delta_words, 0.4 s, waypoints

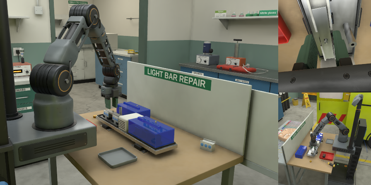R -138 400 1363, 0 100 1, 81 0 59, 29. Base. Camera 513, 0 23 97, 100 -2 0

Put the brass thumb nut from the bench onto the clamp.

R left 64 down 22 away 83 ccw 31 open 8 B500500500
